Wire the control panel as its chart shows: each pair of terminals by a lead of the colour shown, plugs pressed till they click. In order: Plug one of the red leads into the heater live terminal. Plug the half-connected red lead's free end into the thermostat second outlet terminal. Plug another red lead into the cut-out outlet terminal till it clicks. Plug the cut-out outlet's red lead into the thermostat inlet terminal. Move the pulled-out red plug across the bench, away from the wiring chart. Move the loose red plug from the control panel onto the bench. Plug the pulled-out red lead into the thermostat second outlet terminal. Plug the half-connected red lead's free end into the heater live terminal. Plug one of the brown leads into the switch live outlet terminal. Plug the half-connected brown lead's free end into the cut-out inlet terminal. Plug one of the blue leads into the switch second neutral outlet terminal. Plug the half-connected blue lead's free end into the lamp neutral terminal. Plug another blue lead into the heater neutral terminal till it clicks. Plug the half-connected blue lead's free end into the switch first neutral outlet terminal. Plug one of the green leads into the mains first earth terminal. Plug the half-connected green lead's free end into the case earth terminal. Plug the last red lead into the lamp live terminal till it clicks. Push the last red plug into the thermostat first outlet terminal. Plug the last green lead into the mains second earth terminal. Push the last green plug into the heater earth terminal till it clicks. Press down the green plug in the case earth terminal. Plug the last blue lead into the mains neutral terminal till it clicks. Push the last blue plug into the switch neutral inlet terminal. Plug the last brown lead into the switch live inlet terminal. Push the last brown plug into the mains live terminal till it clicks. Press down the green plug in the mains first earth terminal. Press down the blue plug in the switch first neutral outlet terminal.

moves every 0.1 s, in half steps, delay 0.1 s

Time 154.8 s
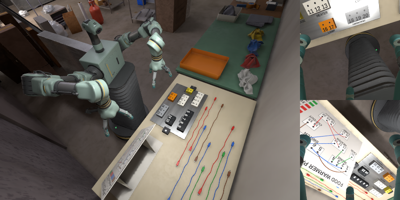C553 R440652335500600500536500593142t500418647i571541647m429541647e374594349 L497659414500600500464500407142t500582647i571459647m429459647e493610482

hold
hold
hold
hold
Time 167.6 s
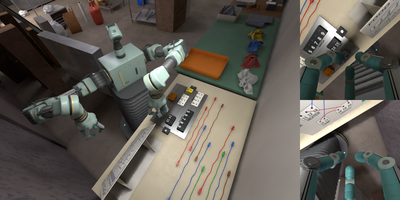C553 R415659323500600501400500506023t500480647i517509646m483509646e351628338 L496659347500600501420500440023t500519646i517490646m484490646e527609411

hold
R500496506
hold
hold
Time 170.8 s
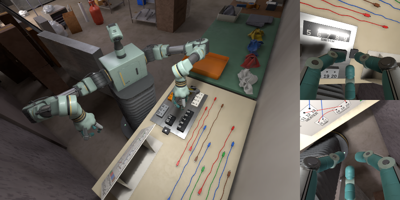C553 R414659323500600500400500507023t500480647i517509646m483509646e351628338 L533679368507594467519466408019t500518647i515491646m485491647e568631446

L553528535487450495500
L553526535486450492500
L553526535486452492500
L553528535487452490500
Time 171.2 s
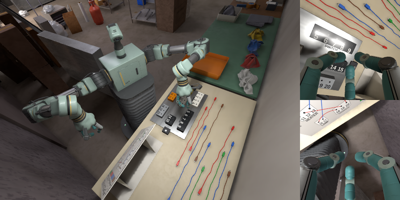C553 R414659323500600500400500507023t500480647i517509646m483509646e351628338 L543684374521591463544458421019t500518647i515491646m485491647e571635453

L553528535489452491500
L553528535489450489500
L551528534489450489500
L551528534490450487500
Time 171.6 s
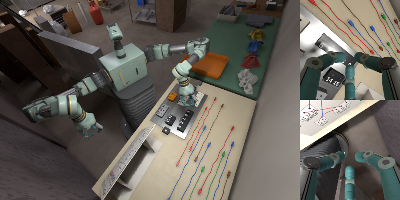C553 R414659323500600500400500507023t500480647i517509646m483509646e351628338 L551688378533587464559451436019t500518647i515491646m485491647e573636456

L551528534492450488500
L553528533492450488500
L552528532493450486500
L552528532493450486500e495494485
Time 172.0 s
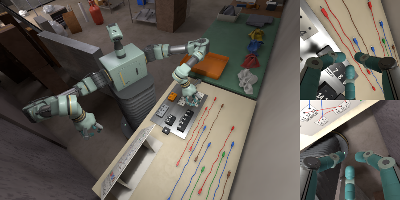C553 R414659323500600500400500507023t500480647i517509646m483509646e351628338 L559693383547583471571445456019t500518647i515491646m485491647e573638457

L552528532495452485500e492480482
L552526532495452485500e487468475
L554526531495450485500e484468470
L554528531498450484500
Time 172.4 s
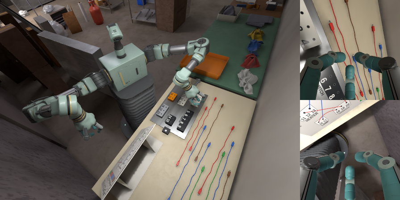C553 R414659323500600500400500507023t500480647i517509646m483509646e351628338 L568698388559579483575438478019t500518647i515491646m485491647e572636455

L554528531498450484500
L553530533500450485500
L552530530500450485500
L552532532502450486500
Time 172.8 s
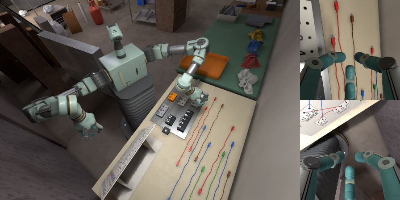C553 R414659323500600500400500507023t500480647i517509646m483509646e351628338 L577702393568573499573432499019t500518647i515491646m485491647e570634450

L552532530502452486500e486508455
L552534530504452484500e486510455
L553532528504452484500
L551534528506450485500
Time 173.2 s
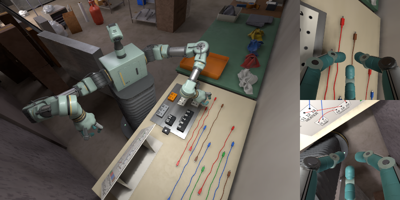C553 R414659323500600500400500507023t500480647i517509646m483509646e351628338 L585708398571567519565426517019t500518647i515491646m485491647e569636444

L549536527505450487500
L549540529507450488500
L549542527507452488500
L548544526508452486500
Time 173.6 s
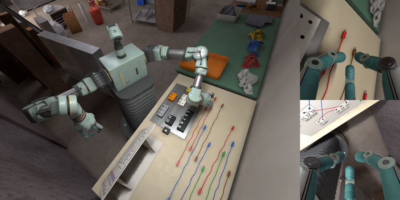C553 R414659323500600500400500507023t500480647i517509646m483509646e351628338 L593714403568561541553421531019t500518647i515491646m485491647e567641438

L546548525510452487500
L546548525509452489500
L544548525510456491500
L538542522508464492500
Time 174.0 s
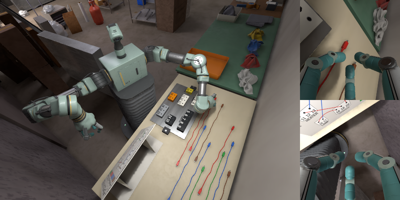C553 R414659323500600500400500507023t500480647i517509646m483509646e351628338 L601722407557553563536415539019t500518647i515491646m485491647e564653429

L531534519506476496500
L520520515
hold
hold
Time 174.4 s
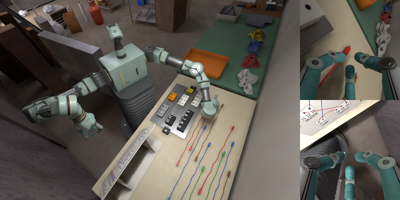C553 R414659323500600500400500507023t500480647i517509646m483509646e351628338 L606727410548550572529413541019t500518647i515491646m485491647e562660426

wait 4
L499498502
hold
hold
L507506514498500499500
L518514529
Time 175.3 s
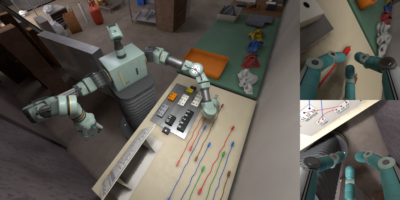C553 R414659323500600500400500507023t500480647i517509646m483509646e351628338 L606727410549550572529413541019t500518647i515491646m485491647e562660426

L527526544
L532532548497500501500
L525534539
L516532524
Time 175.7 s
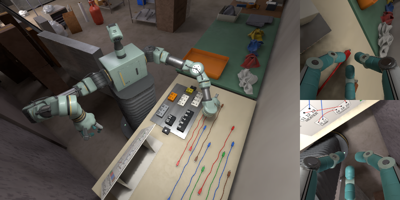C553 R414659323500600500400500507023t500480647i517509646m483509646e351628338 L610731415549550572528414542019t500518647i515491646m485491647e564662430

L506522511498500499500
hold
L498506504
Li500496501m499497501
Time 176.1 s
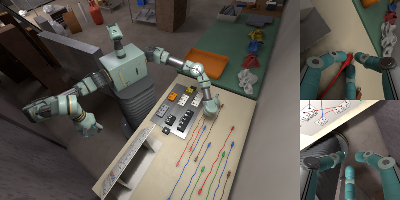C553 R413659323500600500400500507023t500480647i517509646m483509646e351628338 L612735418548551571528414543018t500518647i516494646m485494646e565665432

Lm499496501
Li500495501m499495501
Lt500497500i485506493m516506492
Li483506491m517507491
Lt500498500i487505493m514506492
Li487501494m512502494
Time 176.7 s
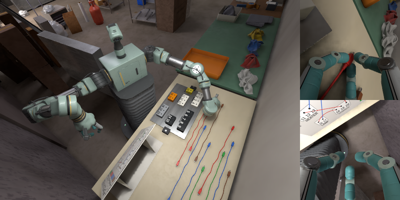C553 R414659323500600500400500507023t500480647i517509646m483509646e351628338 L612735418548551571528414543010t500516647i512498644m489497644e565665432

Lm512500494
hold
hold
hold
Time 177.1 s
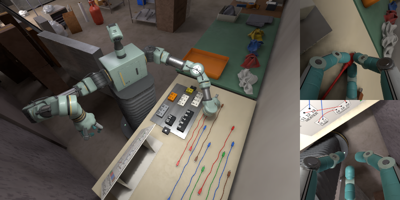C553 R414659323500600500400500507023t500480647i517509646m483509646e351628338 L612735418548551571528414543010t500515647i512498644m489498644e565665432

hold
hold
Li483505490m517505490
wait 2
Li483502491
Lm516502491
hold
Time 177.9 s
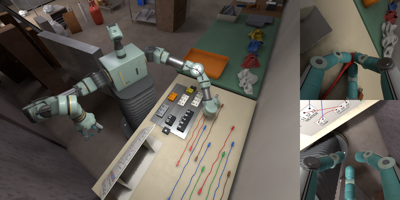C553 R414659323500600500400500507023t500480647i517509646m483509646e351628338 L612736418548551571528414542009t500515647i511501643m489500643e565665432

hold
hold
hold
L499480502497500501500
L497462503494500504500
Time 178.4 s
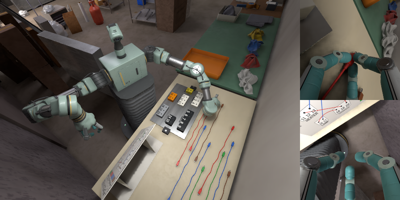C553 R414659323500600500400500507023t500480647i517509646m483509646e351628338 L612736418549551571528414542009t500515647i511500643m489500643e565665432

L490442504483500510500
L479434504473500519500
L468430504464500524500
L460432503460500529500
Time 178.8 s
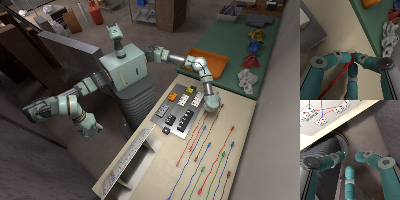C553 R414659323500600501400500507023t500480647i517509646m483509646e351628338 L610728418545560566534420550009t500515647i511500643m489500643e568658437

L455434503458500528500
L453440504460500529500
L464456503470500520500
hold
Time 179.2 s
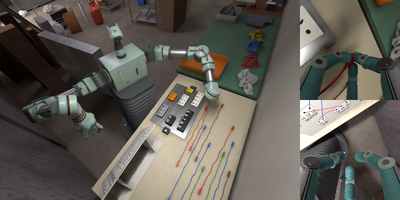C553 R414659324500600500400500507023t500480647i517509646m483509646e351628338 L603719417535579550545439566009t500515647i511500643m489500643e573648452

hold
hold
L499496502
hold
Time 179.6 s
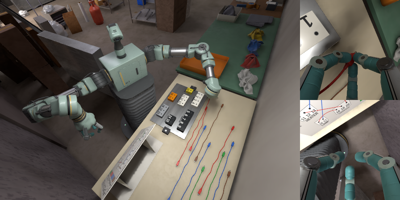C553 R414659323500600500400500507023t500480647i517509646m483509646e351628338 L601717417532583546547444568009t500515647i511500643m489500643e574646457

L490490504493498506500
L470480505481498514500
L453470504469500522500
L438468505461500525500
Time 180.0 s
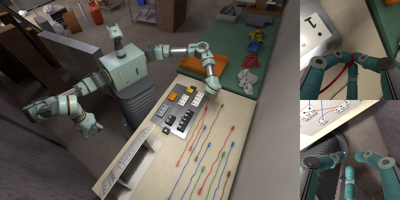C553 R414659323500600500400500507023t500480647i517509646m483509646e351628338 L597715417527587540549452573009t500515647i511500643m489500643e575646462

L433470505458500528500
L429474503458500528500
L429480503457500530500
L428484503457500530500
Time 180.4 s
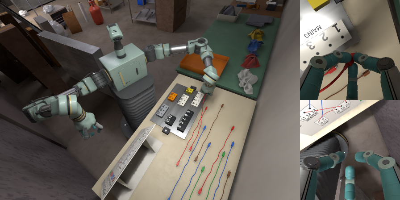C553 R414659324500600500400500507023t500480647i517509646m483509646e351628338 L586711417514597519555477581009t500515647i511500643m489500643e576648476

L427488504457500530500
L427490504457500530500
L427494504458500528500
L427496504458500528500
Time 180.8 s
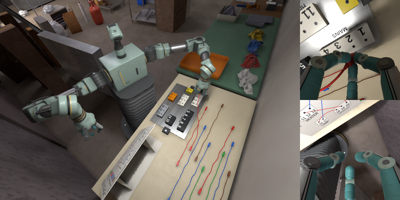C553 R414659324500600500400500507023t500480647i517509646m483509646e351628338 L576710417500600499556501583009t500515647i511500643m489500643e576652486

L427498504457500530500
L427500504457500530500
L425502504457500530500
L423504503457500530500
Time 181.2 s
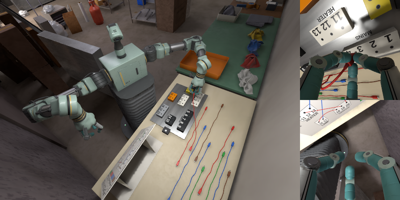C553 R414659324500600500400500507023t500480647i517509646m483509646e351628338 L563711416483595474553531578009t500515647i511500643m489500643e573657502

L426512502463500526500
L432524502473500519500
L447534502485500511500
L467538501
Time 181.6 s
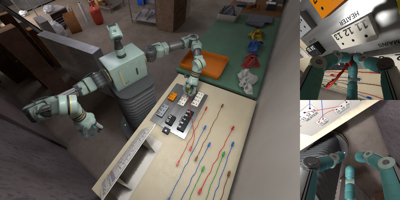C553 R414659324500600500400500507023t500480647i517509646m483509646e351628338 L552714416472587459549550572009t500515647i511500643m489500643e570659511

L484532502497500503500
L495520502
L497508501
hold
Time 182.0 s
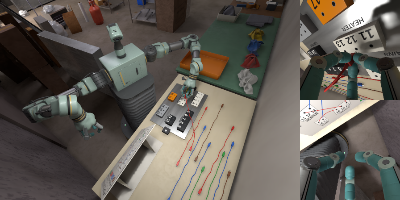C553 R414659323500600500400500507023t500480647i517509646m483509646e351628338 L550718416471586457548551571009t500515647i511500643m489500643e569660511

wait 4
L498498499
hold
hold
hold
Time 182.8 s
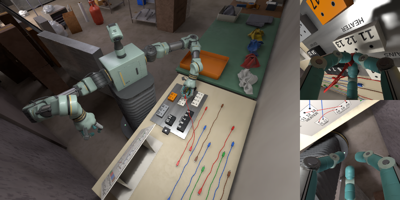C553 R414659324500600500400500507023t500480647i517509646m483509646e351628338 L550718416471586457548551571009t500515647i511500643m489500643e569660511

hold
L498500499497500501500
L499504497496500505500
L499508497493500506500
L500508500493500506500
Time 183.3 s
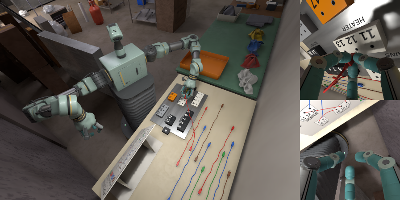C553 R414659324500600500400500507023t500480647i517509646m483509646e351628338 L550719415470585456547553570009t500515647i511500643m489500643e569660511

L497508501
L497506501497500503500
L497504501
L499504502
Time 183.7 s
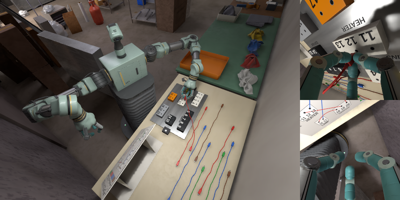C553 R414659324500600500400500507023t500480647i517509646m483509646e351628338 L549720415468583454546556569009t500515647i511500643m489500643e569661512

L499506502
L499508502
L499508502
L499510502
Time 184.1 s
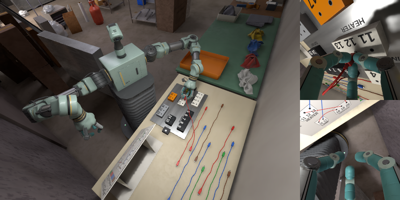C553 R414659324500600500400500507023t500480647i517509646m483509646e351628338 L550721415468583454546556569009t500515647i511500643m489500643e569661512

hold
hold
L497506501
hold
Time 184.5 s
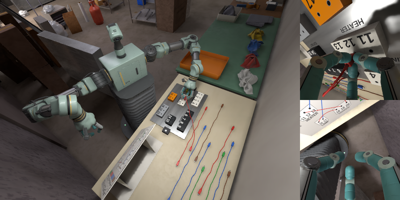C553 R414659324500600500400500507023t500480647i517509646m483509646e351628338 L550722415468583454546556569009t500515647i511500643m489500643e569661512

hold
hold
L497508501
L497512501
L497514501
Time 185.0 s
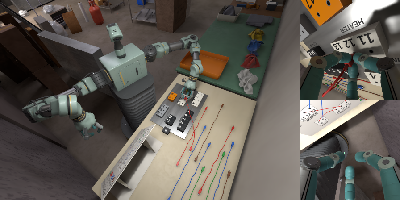C553 R414659324500600500400500507023t500480647i517509646m483509646e351628338 L549722415468583454546556569009t500515647i511500642m489500643e569662512

L497516503
L497516503
hold
L497514501
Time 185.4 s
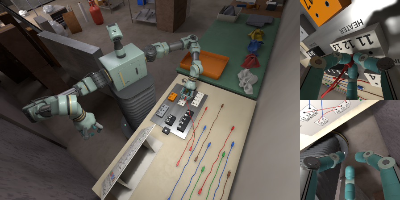C553 R414659324500600500400500507023t500480647i517509646m483509646e351628338 L549723415468582453546557568009t500515647i511499642m489499642e569662512

hold
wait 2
L497502501502500501500i491501496m509501496
L497494501i499500500m501500500
L501486507t500502500i501499500m499499500
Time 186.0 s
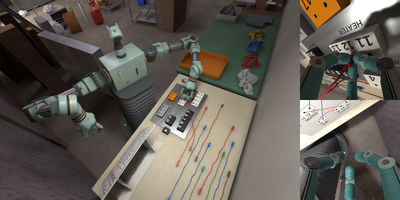C553 R414659324500600500400500507023t500480647i517509646m483509646e351628338 L549724415468583454546556569009t500515646i511499642m488499642e569662511

L504476510t500503500i502499500m498499500
L508452516
L508428516
L507408514t500502500i500498501m500498501
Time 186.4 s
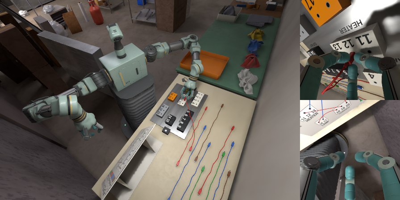C553 R414659323500600500400500507023t500480647i517509646m483509646e351628338 L550720416468583454546556569014t500518647i513498643m486498643e568660514

L501398507i502495502m499496502
L496402498i503494503m498494503
L492414492i503495503
L488436487i502496502m498496502
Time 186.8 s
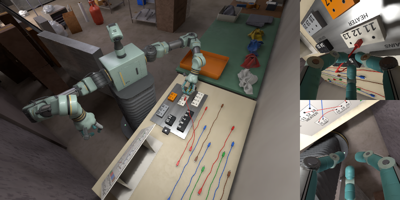C553 R414659324500600500400500507023t500480647i517509646m483509646e351628338 L551706417468583454546556569017t500519647i514494644m485495644e568658515

L486454486
L489472489
hold
hold
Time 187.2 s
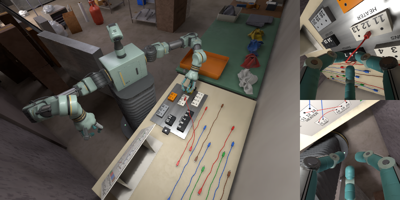C553 R414659324500600500400500507023t500480647i517509646m483509646e351628338 L549698415468583454546556569022t500519647i516491646m484491646e569657512

hold
hold
R497494501 L497494501e503494497
R497484501e503484499 L497484501e502482496
R497466501e503468499 L497466501e502464496
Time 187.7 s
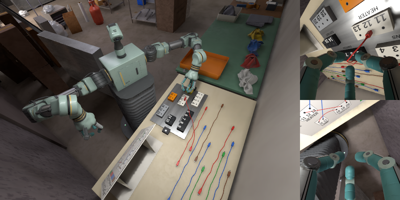C553 R414658324500600500400500507023t500480647i517509646m483509646e351627338 L549697415468583454546556569022t500519647i516491646m484491646e569656512

R498448504e504452500 L499448502e502452496
R498436504e504442500 L499438502e502448496
R498434504e505440498 L499436502e502446496
R499434502e505438498 L499436502e502442496
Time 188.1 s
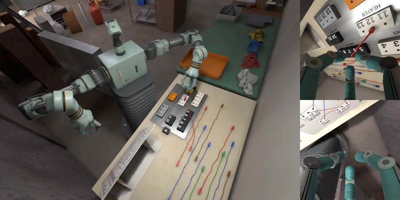C553 R414650324500600500400500507023t500480647i517509646m483509646e351619338 L549688415468583454546556569022t500519647i516491646m484491646e569648512

R499436502e505438498 L499436502e502442496
R497442501e503442499 L499440502e502442496
R497444501e503444499 L497442501e502444496
R497444501e503446499 L497444501e502446496
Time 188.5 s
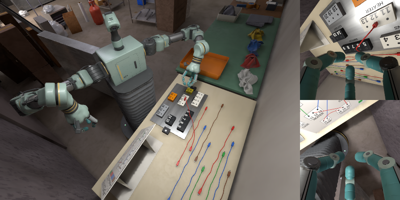C553 R414641324500600500400500507023t500480647i517509646m483509646e351612338 L549680415468583454546556569022t500519647i516491646m484491646e569641512

R499446502e503448497 L497446501e502448496
R499452502e502450496 L497452501e502448496
R499466502e500462496 L499466502e501458498
hold
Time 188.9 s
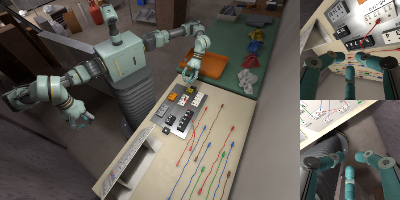C553 R414633324500600500400500507023t500480647i517509646m483509646e351602338 L549671415468583454546556569022t500519647i516491646m484491646e569631512

hold
hold
hold
hold
hold
